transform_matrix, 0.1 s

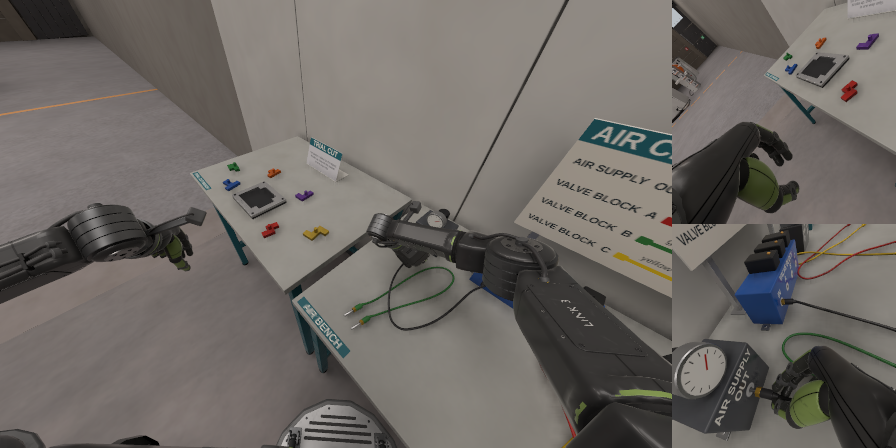R 590 -241 49, 66 -35 -67, -67 -67 -31, 5, tips 15 35 124, 24 55 126, 7 55 125, -10 40 66, -21 39 60. L 399 372 205, 0 0 -100, -86 -51 0, 28, tips 15 -26 124, 23 -68 125, 6 -68 126, -10 -41 66, -21 -39 59. Base. Camera 104 6 629, 71 4 -70, 5 -100 0
right matrix: 0.344 -0.673 0.655 0.590 -0.654 -0.672 -0.347 -0.241 0.674 -0.309 -0.671 0.049; gripper: 0.005; thumb: 0.015 0.035 0.124; index: 0.024 0.055 0.126; middle: 0.007 0.055 0.125; ring: -0.010 0.040 0.066; little: -0.021 0.039 0.060
left matrix: 0.506 -0.862 -0.002 0.399 -0.862 -0.506 0.002 0.372 -0.003 0.001 -1.000 0.205; gripper: 0.028; thumb: 0.015 -0.026 0.124; index: 0.023 -0.068 0.125; middle: 0.006 -0.068 0.126; ring: -0.010 -0.041 0.066; little: -0.021 -0.039 0.059
base: 0.000 0.000 0.000

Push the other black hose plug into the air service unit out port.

right matrix: 0.343 -0.672 0.656 0.593 -0.653 -0.672 -0.348 -0.243 0.675 -0.309 -0.670 0.048; gripper: 0.000; thumb: 0.015 0.040 0.124; index: 0.024 0.056 0.125; middle: 0.007 0.050 0.125
left thumb: 0.015 -0.025 0.124; middle: 0.006 -0.069 0.125; ring: -0.010 -0.040 0.065; little: -0.021 -0.039 0.060
